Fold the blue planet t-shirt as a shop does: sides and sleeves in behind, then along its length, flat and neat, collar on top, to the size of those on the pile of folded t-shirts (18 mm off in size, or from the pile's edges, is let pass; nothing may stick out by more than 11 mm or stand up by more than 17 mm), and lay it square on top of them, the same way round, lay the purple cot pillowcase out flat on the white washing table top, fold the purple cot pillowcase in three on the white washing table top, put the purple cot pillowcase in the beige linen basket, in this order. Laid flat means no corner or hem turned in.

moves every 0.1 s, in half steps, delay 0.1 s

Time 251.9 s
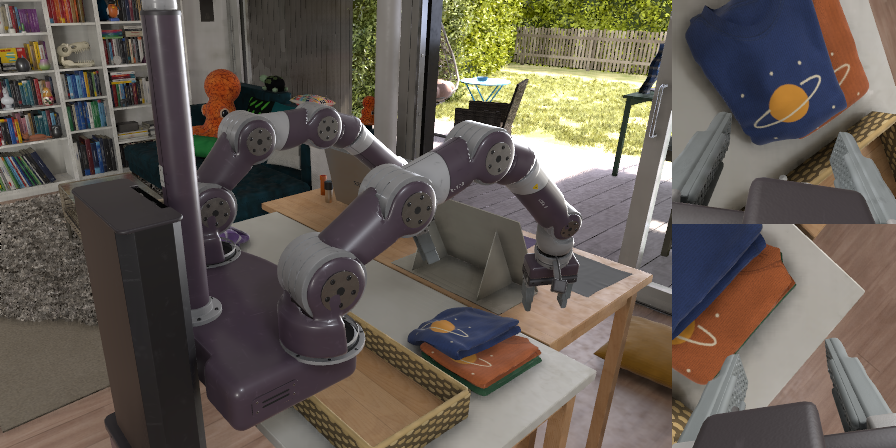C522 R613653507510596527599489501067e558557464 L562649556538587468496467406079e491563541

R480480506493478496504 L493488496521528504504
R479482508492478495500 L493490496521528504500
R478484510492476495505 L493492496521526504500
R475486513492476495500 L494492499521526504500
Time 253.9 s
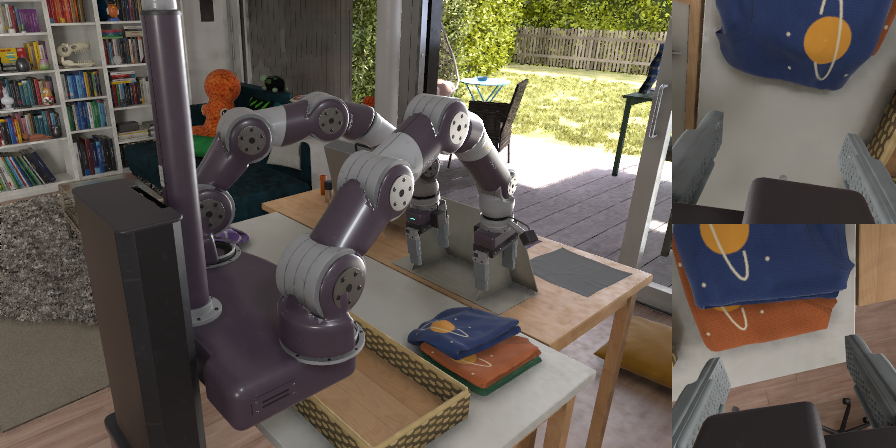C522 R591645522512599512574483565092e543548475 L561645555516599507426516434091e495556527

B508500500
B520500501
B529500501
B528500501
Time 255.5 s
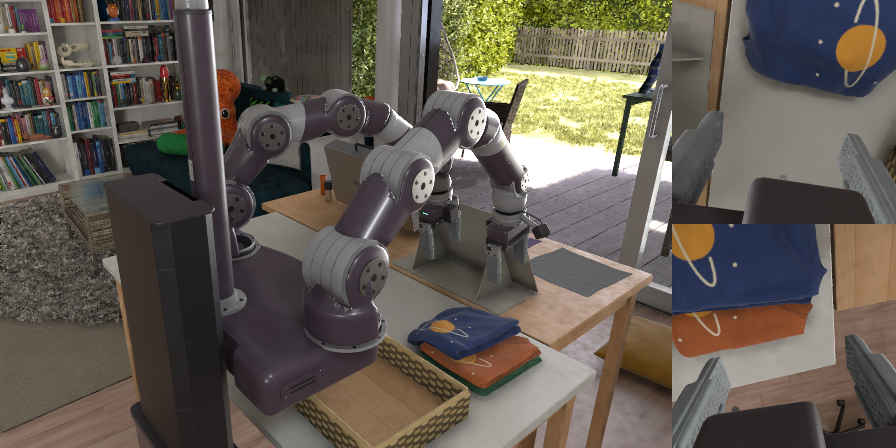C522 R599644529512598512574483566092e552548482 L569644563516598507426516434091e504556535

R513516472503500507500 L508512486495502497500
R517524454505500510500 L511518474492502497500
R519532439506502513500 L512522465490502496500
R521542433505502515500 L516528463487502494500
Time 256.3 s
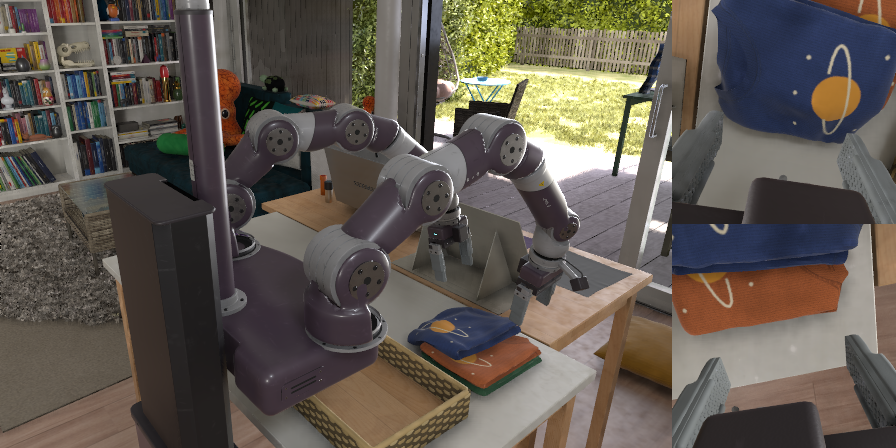C522 R608661509494598520577492563092e565556472 L576656550521597491425511435091e509563534

R507558467507502516500 L522538462485504493500
R502560475507502516500 L522540462486504492500
R498562485508502514500 L523542463486502492500
R495566492506500509500 L523544463485502490500
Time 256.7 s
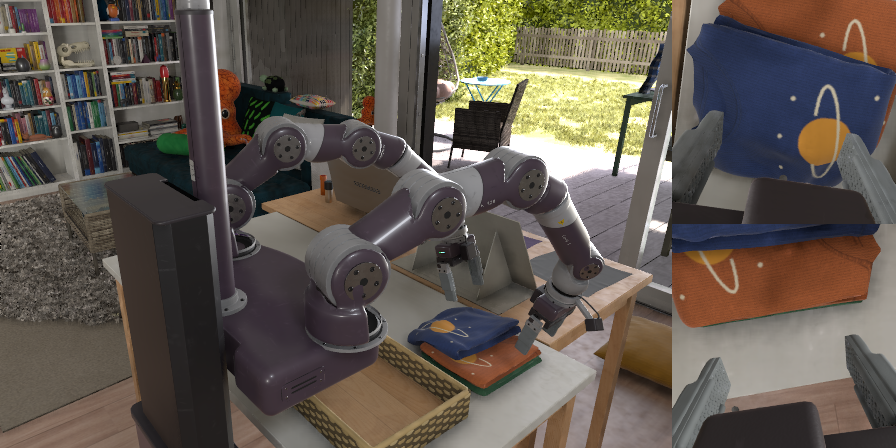C522 R609674502481595525578499562092e574569467 L582665542526595481424508436091e512571534

R494568499504500505500 L522544464485502490500
R494566501503500502500 L522542469488500490500
R494562501 L521538471489500491500
R493550503503502499500 L517528477491500492500
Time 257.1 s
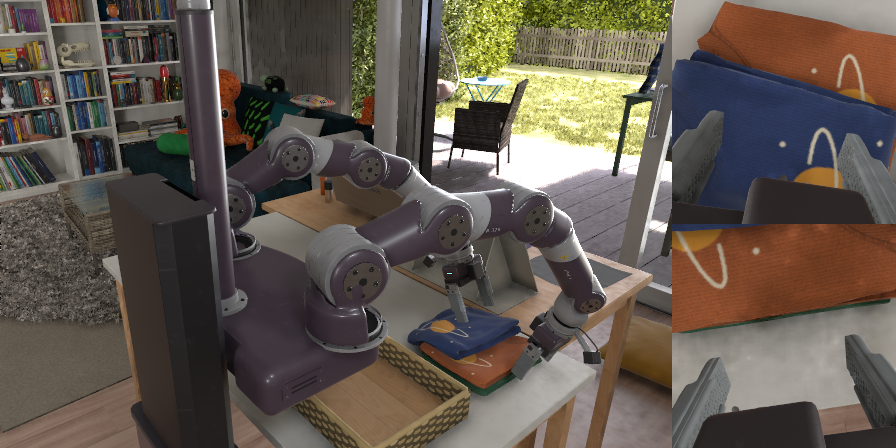C522 R609690501477593528578501562092e578584466 L588675534531591471424506436091e515582533

R493534503 L511520486493500493500
R494516501 L503510492
R496502500500500500500
R497498501
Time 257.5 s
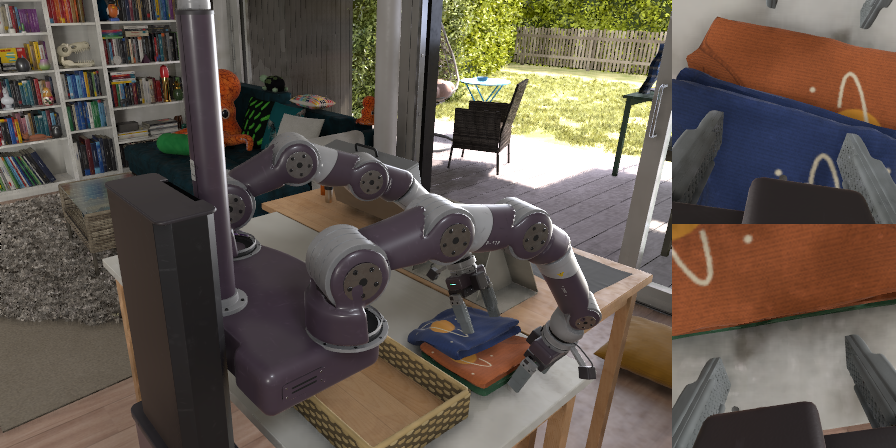C522 R608696502477593530579500562092e579591467 L590679531534588467424505436091e517589533

hold
hold
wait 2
L498498503
hold
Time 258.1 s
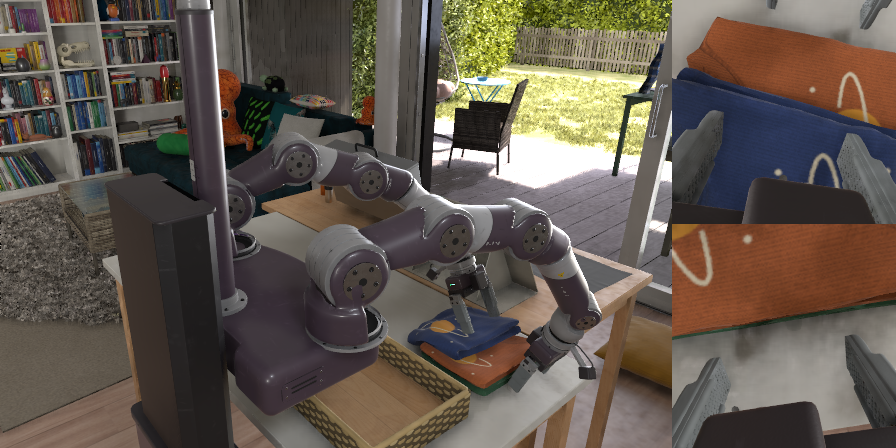C522 R608696502477593530579500562092e579592467 L590679531534588467424505436091e517589533

hold
hold
L497500501
R494496501 L497502501
R493496503 L498506499
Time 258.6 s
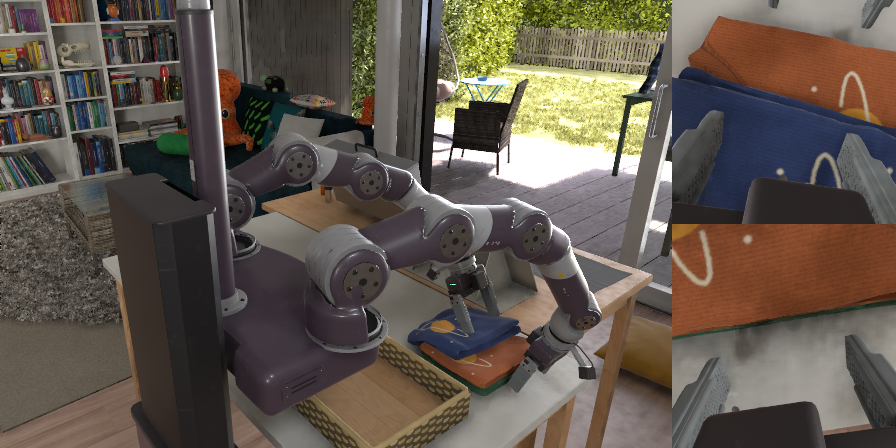C522 R608696502477593530579500562092e579592467 L590679532534588467424505436091e517589533

R492498505 L498508499
R492498505 L498510499
R494498506 L497510501
R494498506 L498510499
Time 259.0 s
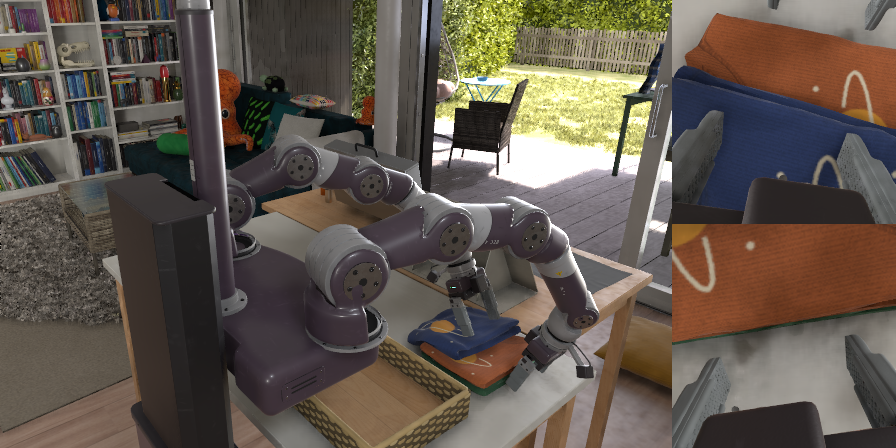C522 R607696503477593530579500562092e578591467 L591682532534588467424505436091e517591533

R492498505 L498512499
R492496505 L498510499
R492496505 L499508502
R493498503 L497508501
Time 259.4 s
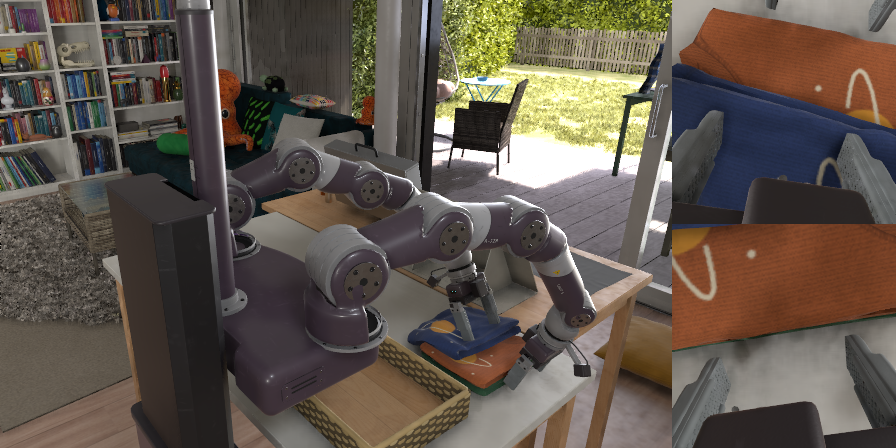C522 R606696504477593530579500562092e578590468 L591685532534588467424505436091e517595533

L497504501
R496498502 L498500499
hold
hold
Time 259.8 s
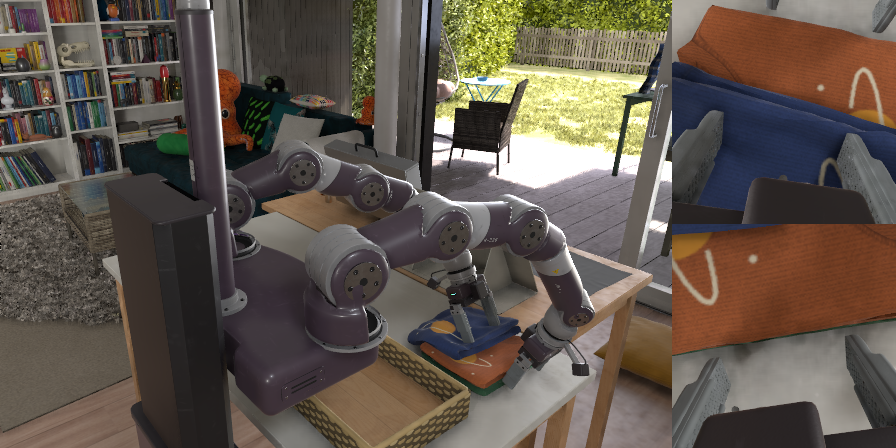C522 R606696505477593530579500562092e578591469 L591686532534588467424505436091e517595533

hold
L497502501
L497504501
hold
hold
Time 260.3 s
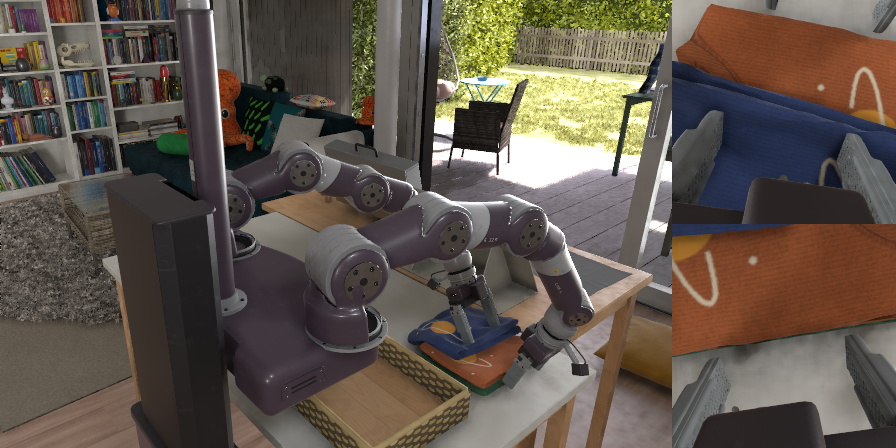C522 R606696505477593530579500562092e578591469 L591686532534588467424505436091e518596533

L499500497
L500500496
L500500493
L502500489
L503500488
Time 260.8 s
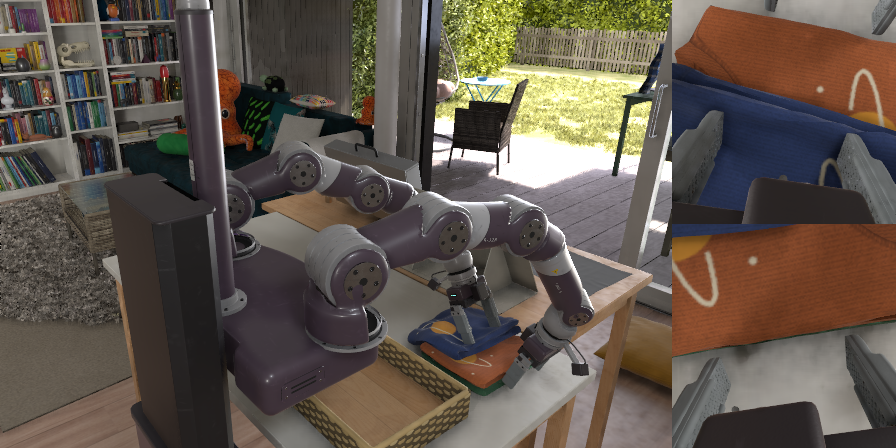C522 R606696505477593529579500562092e578591469 L591686531533588467424505436091e518596533

L504500486
L504500486
L504500486
L504500486
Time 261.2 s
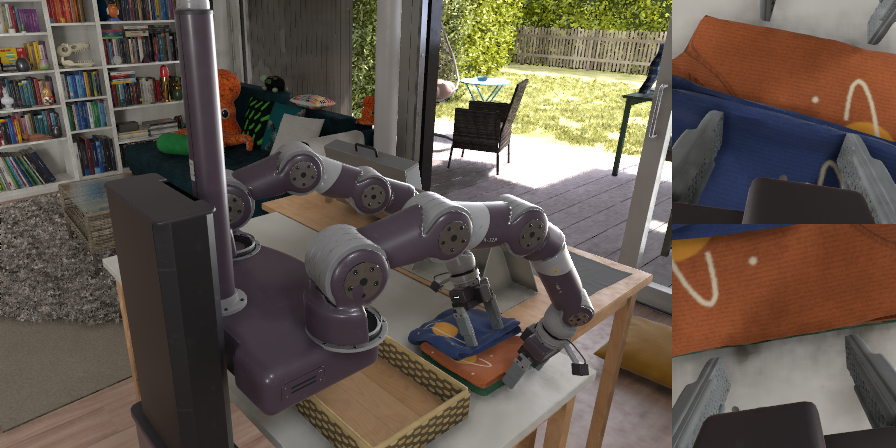C522 R606696505477593529579500562092e578591469 L593686529533588467424505436091e518596531

L504500486
L503500488
L503500488
L502500489
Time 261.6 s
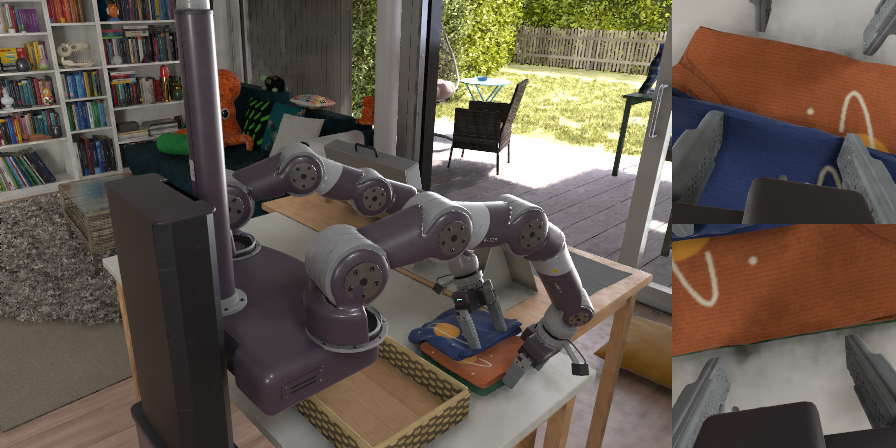C522 R606696505477593530579500562092e578591469 L594686526533588467424505436091e519597530

L500500493
hold
hold
hold
R500482496 L497488501
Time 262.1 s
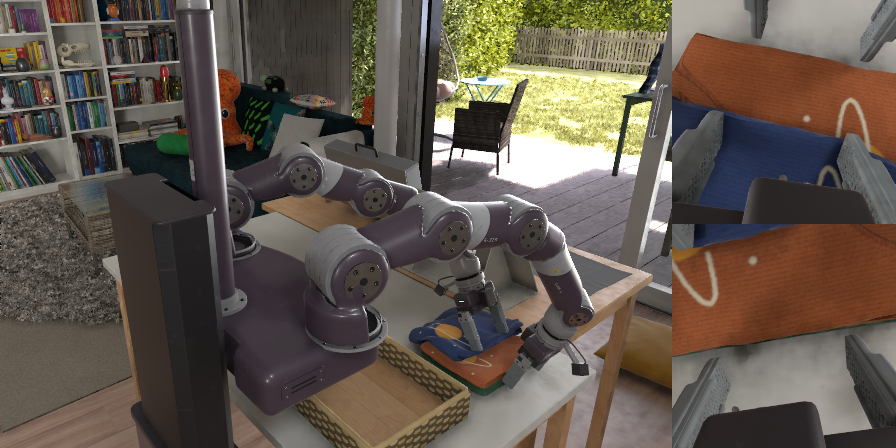C522 R606696505477593530579500562092e578591469 L594686525534588467424505436091e519597529

R505464492 L497474501
R507452493500502500500 L496464502
R506450494499506502497 L492458505502500501500
R501454498497516505500 L489458510505500503500
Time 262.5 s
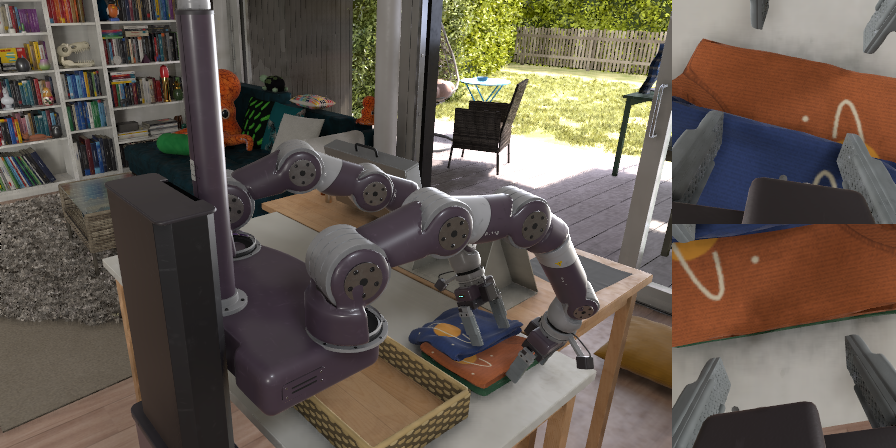C522 R607690503477593530579500561092e578585467 L594682525534588467424505436091e519593529

R498462503495528508495 L484462514507500504500
R496468507492532509500 L480464516508500505500
R495470508492532509496 L478466519508500505500
R495472508495530508500 L477470521507500507500
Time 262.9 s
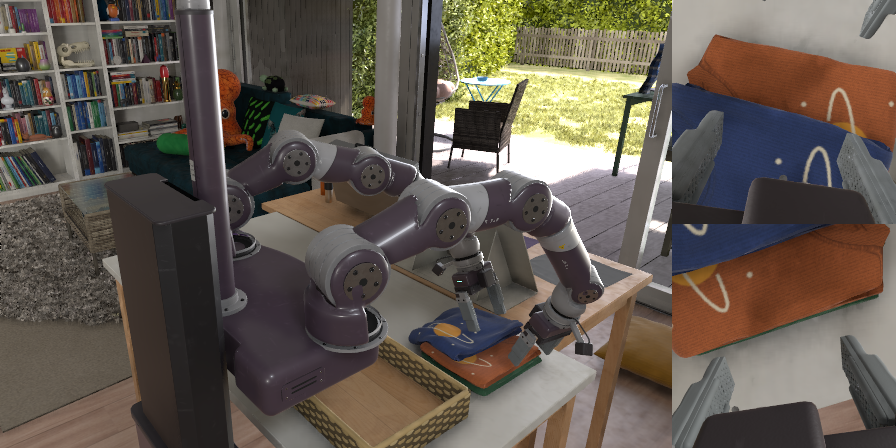C522 R608682504478593530589507545086e577578467 L592674527532591472424507436091e517583529

R492474509495530508496 L475472522507500507500
R491478511494532510500 L472474522508500505500
R491480511494532510496 L471476524508500505500
R490484512495530508500 L472476525508500505500
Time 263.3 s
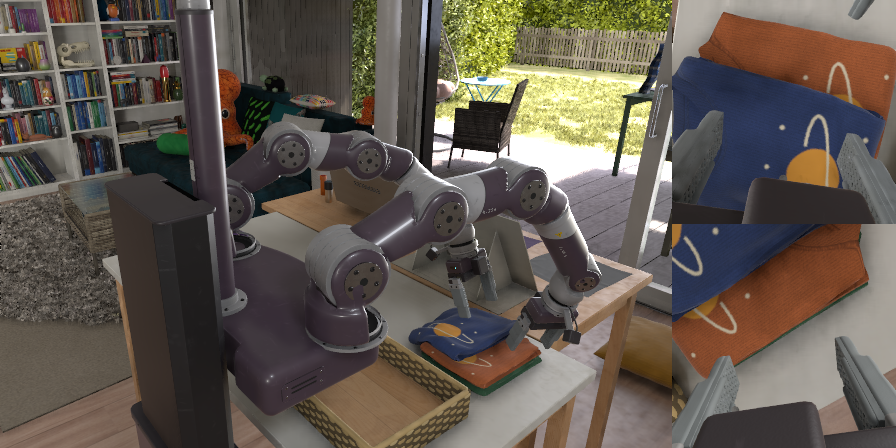C522 R607676506479593531597516519074e575572468 L586667533528594478424508436091e514574530

R492488514495530508496 L471478524509500508500
R491492511494532510500 L472478522509500508500
R491494511494532510500 L475478522508500505500
R490496512495530508500 L475478522507498504500
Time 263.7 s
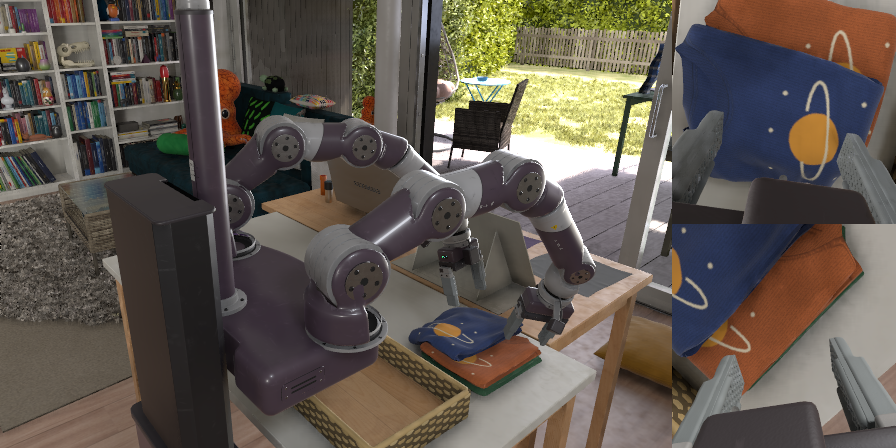C522 R605674508480593532597522497070e574571469 L581663538524596484424508436091e513569530

R490496512493530507500 L475478522508498503500
R490496512493532507500 L476478520508498503500
R490496512495532508497 L476478520507498504500
R487498513494530510500 L476480520507498504500
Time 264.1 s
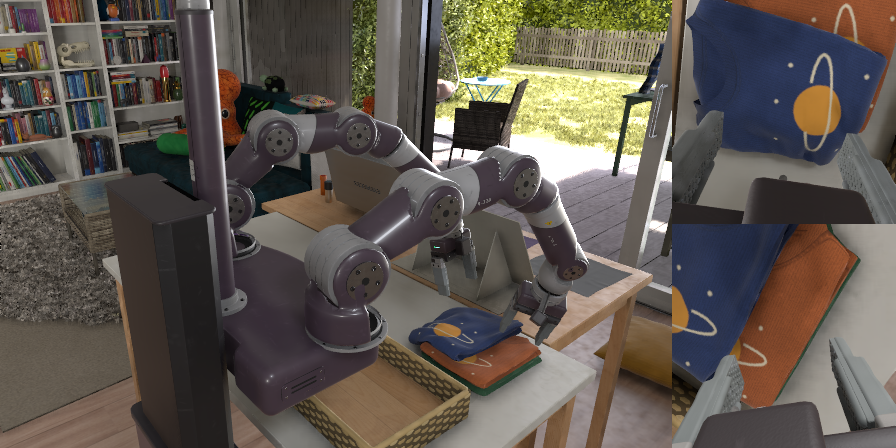C522 R604674511481593531592528472070e572569471 L576659542522597490424510435091e509563531

R486498515494530510500 L476480520508498503500
R486498515495532508500 L476480520508498503500
R486496515495532508500 L476482520508498503500
R485498517495530508500 L476482520508498503500
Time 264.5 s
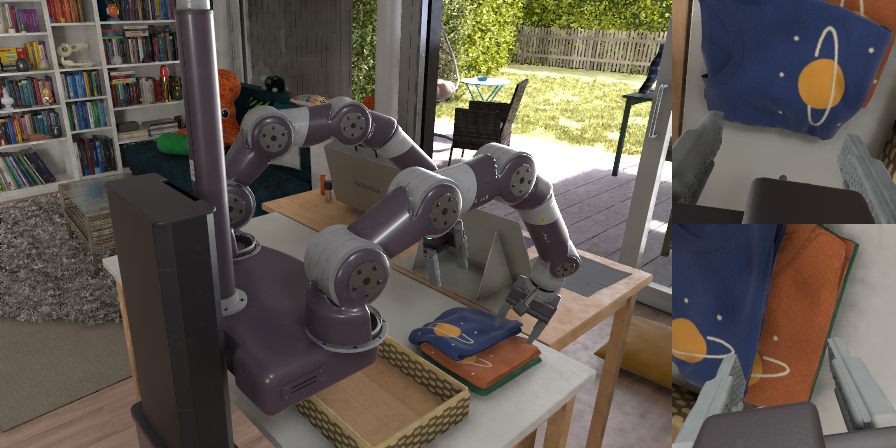C522 R601674514482593531580532450067e571569473 L571655547520598495425512435091e506558531

R485498517493530507497 L475482522508498503500
R485498517493532507500 L473484521507498504500
R485498517495532508500 L476484520507498504500
R485498517495528508500 L477484518506498501500
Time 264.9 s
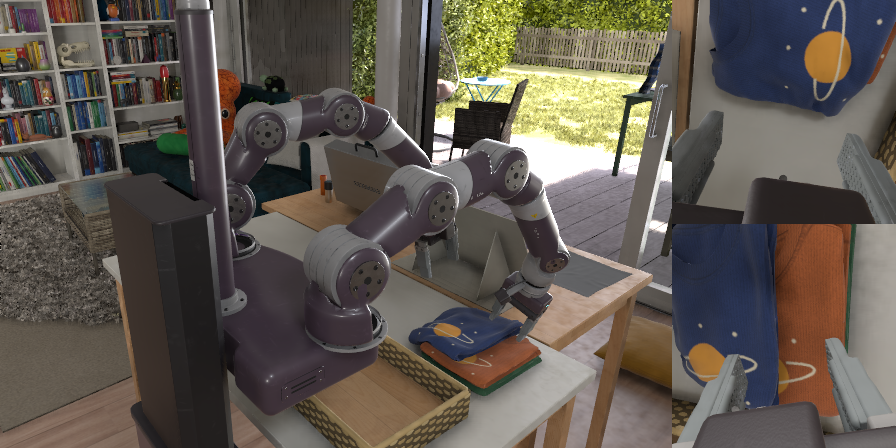C522 R599674518484594531563534430064e569568476 L566651552518598501426514434091e503554531

R486496515496524507500 L479488515506498501500
R488496511497520505500 L483490513
R491498506498514503500 L487494509503500502500
R496498502499506502500 L492496505
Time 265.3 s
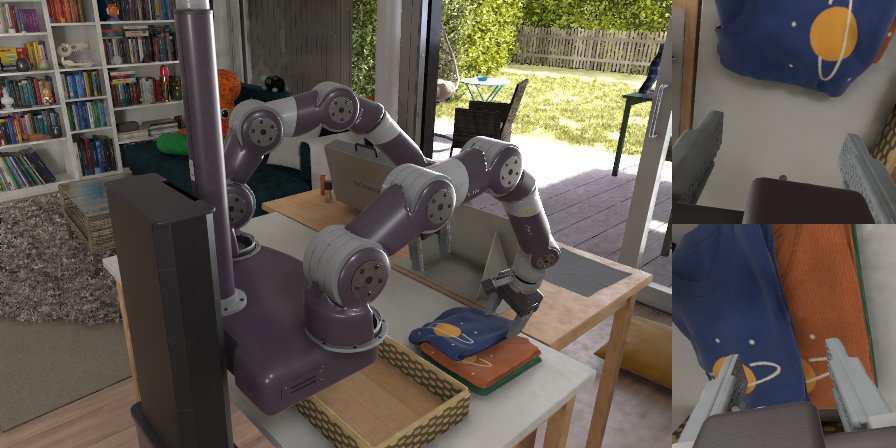C522 R596674521484594530547534418064e567567478 L562649555517598505427516434091e500551532

R497498501
hold
R498498499500500500500
hold
R496498500500500500494
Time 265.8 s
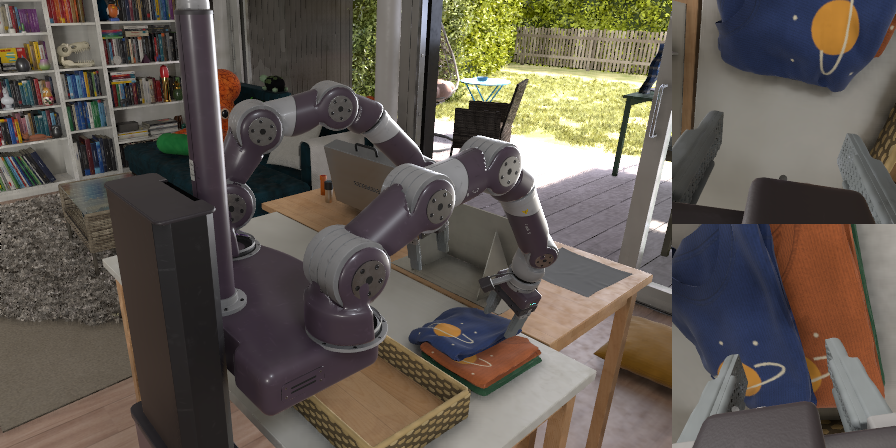C522 R596674522484594530544534417064e567567478 L561648556516598506426516434091e500551532

R491504499498500499500 L498498499
R487512499497498498492
R480520497495496497500
R478528498493496496492
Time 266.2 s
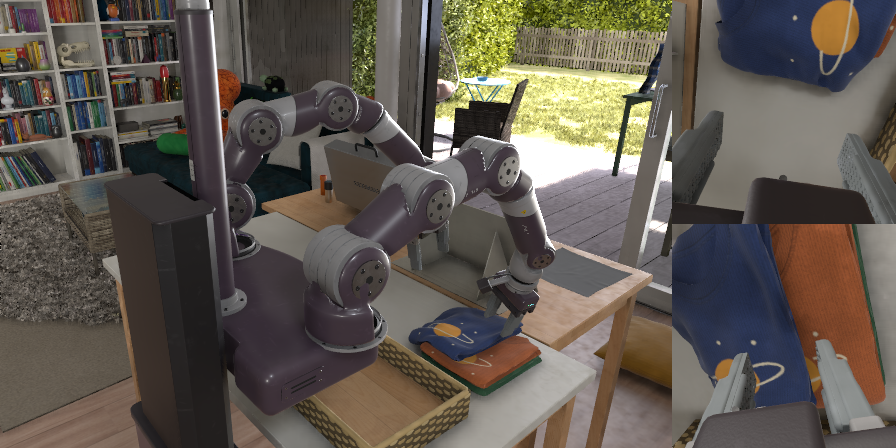C522 R594675522485595529544533417050e567567479 L561648556516598506426516434091e500551532

R479534499492496495500
R484538499492498495500
R490538501493498496500
R494534501
